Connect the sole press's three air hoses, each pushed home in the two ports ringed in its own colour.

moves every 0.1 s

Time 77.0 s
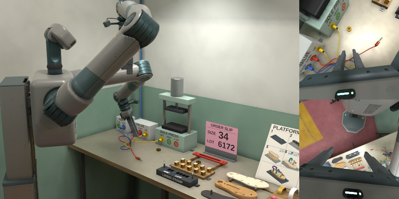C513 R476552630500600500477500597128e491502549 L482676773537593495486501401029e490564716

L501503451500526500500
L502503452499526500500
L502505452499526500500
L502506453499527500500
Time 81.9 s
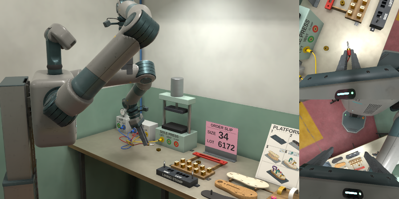C513 R476552630500600500477500597128e491503549 L499677738537592492479500402014e494560682

L528496511500473499500
L528498512500474500500
L528500513500473500500
L529501513500474500500
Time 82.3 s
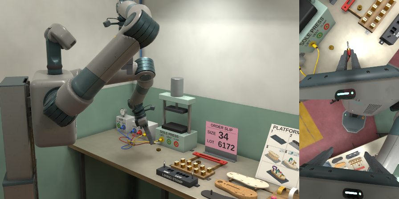C513 R476552630500600500477500597128e491503549 L508677741538593503507500400014e493556679

L529503514501473499500
L530504515501473499500
L529506515501473499500
L529507516500473499500
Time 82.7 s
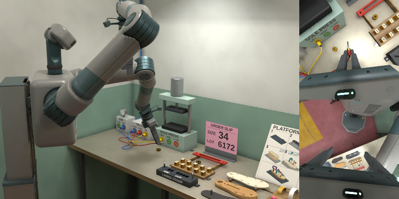C513 R476552630500600500477500597128e491503549 L516679745536592512532500405014e493555677

L528508517500473499500
L528510518500473499500
L528512519501474499500
L527514520501476499500e502507522
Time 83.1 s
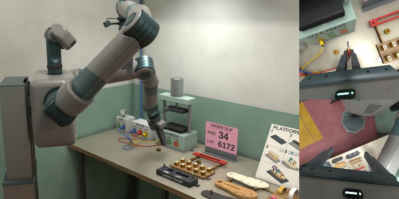C513 R476552630500600500477500597128e491503549 L526683751531592523560500420014e493555681

L526516520501480499500e503514522
L523517519500487499500e503518521
L518514516500492499500e503519516
L511510511e503519508
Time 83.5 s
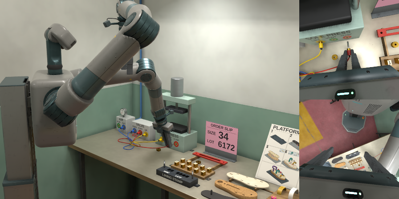C513 R476552630500600500477500597128e491503549 L533688757527592527571500430014e494559688

Le502513500
L502502502500500500500
hold
hold
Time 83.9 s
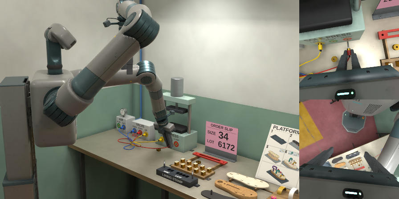C513 R476552630500600500477500597128e491502549 L534689758527592528572500430014e495562687

hold
hold
L500499501499500500500e501505503
L502499504499500501500e501508501
L506499507e502514501
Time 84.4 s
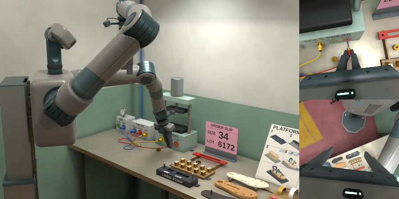C513 R476552630500600500477500597128e491502549 L535689758527593527571500430014e495563688

L509500511e502519498
L511499513e502522496
L512499514e502521501
L512499513e501517504
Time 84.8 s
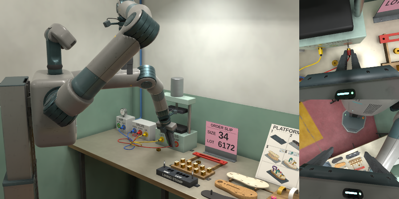C513 R476552630500600500477500597128e491502549 L538689762526593526571500430014e495568687

L512499513
L514499515
L513499515
L515499517
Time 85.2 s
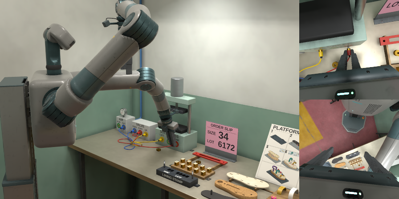C513 R475552629500600500477500597128e491503549 L539689763524594525572500430014e495571688

L517499519
L518499520
L516499518
L510499512
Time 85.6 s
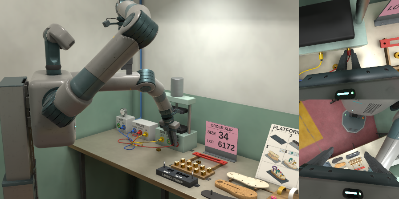C513 R475552629500600500477500597128e491503549 L541689765523594524572500430014e495573690

L506499508
L502499504
L499498501
L498498499
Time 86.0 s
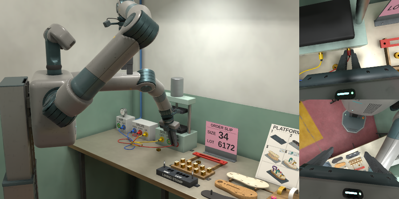C513 R476552630500600500477500597128e491503549 L541689765524594525572500430014e495572690

L497498499
L497498499
L497498499
hold
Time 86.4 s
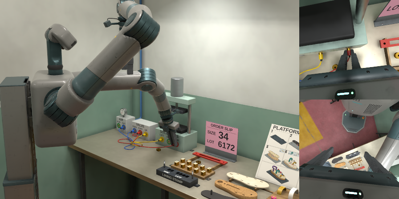C513 R476552630500600500477500597128e491503549 L541689765525593526571500430014e495571689

hold
hold
L497498498500500499515
hold
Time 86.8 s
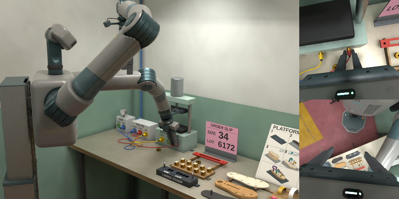C513 R476552630500600500477500597128e490503549 L541689765526593526571500430030e495571689

hold
hold
L498494499
L495483496e499486495
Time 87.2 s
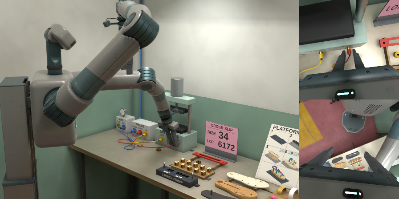C513 R475552630500600500477500597128e491503549 L541689764526593526571499430029e495570688

L491468492500500500531e498474489
L485455486e496463481
L480447481e493456473
L476444476e490453467
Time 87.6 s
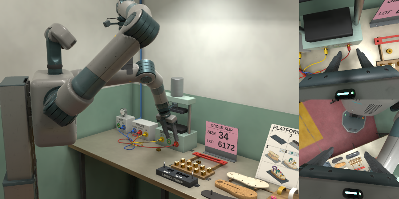C513 R475552630500600500477500597128e491502549 L537675760527593526571499430060e494560683

L474446475e488455467
L474451475e486453475
L476459478500500501500e485455483
L480468482e486460491
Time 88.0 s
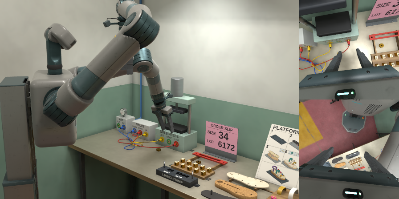C513 R476552630500600500477500597128e491502549 L529661753527593527571500430060e490545675

L485478486e489470497
hold
L495494496
hold
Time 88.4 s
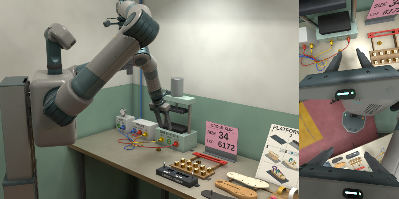C513 R476552630500600500477500597128e491502549 L527657750526593527571500430060e487537673

hold
hold
hold
hold
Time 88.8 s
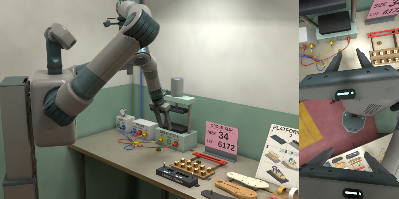C513 R476552630500600500477500597128e491502549 L527657750526593526571500430060e487536673

hold
hold
hold
hold
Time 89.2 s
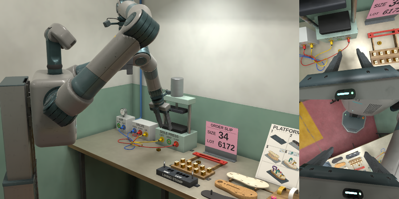C513 R476552630500600500477500597128e491502549 L527657750526593526571500430060e487536673

done
